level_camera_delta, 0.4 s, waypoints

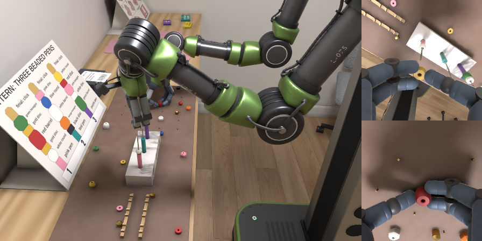R -81 652 1037, -1 100 -2, 75 2 66, 10, tips 0 -15 129, 12 12 130, -12 12 131. L -109 471 675, 3 100 -4, -40 5 91, 6, tips 0 12 130, 12 -12 130, -12 -11 130. Base. Camera 666, 0 57 82, 100 0 0

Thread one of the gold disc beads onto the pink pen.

R500500500500500500490t500502499i500498499m500497498 L496527497492500497497t500498500i500502499m500502499 B500500500
